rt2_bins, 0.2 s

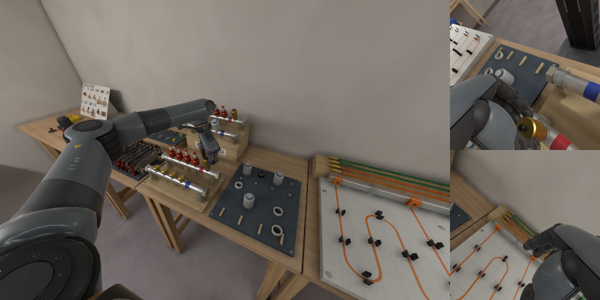R 401 -364 404, -1 0 -100, 100 0 -1, 96, tips 17 -13 122, 29 106 123, 6 107 125, -18 107 121. L 597 309 138, 9 17 -98, 44 88 19, 25, tips 17 -25 123, 25 -67 125, 6 -66 124, -14 -42 56. Base. Head 22 36. Camera 131 33 576, 75 30 -58, 37 -93 0

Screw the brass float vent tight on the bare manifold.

0 128 128 128 128 128 128 0 128 128 128 128 128 128 128 128 128 128 128 128 128 128 129 127 128 45 227 128 128 128 128 128 128 128 128 128 128 128 128 128 128 128 128 128
